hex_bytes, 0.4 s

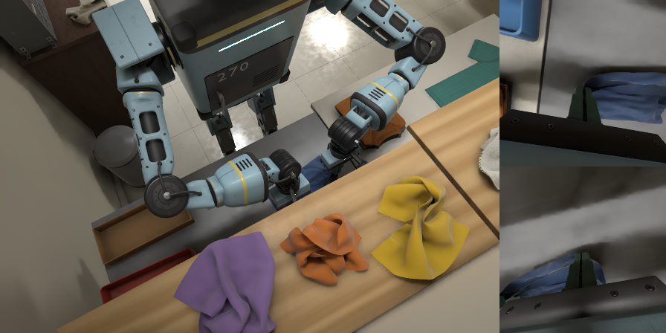R 84 947 232, 18 92 -34, -88 0 -47, 2. L 233 968 370, 7 99 -13, -89 0 -46, 3. Base. Camera 1045, -5 93 37, 100 6 0

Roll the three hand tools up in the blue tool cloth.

74D80E75A7F48077FAF8A7868007B5807834800F78800800800
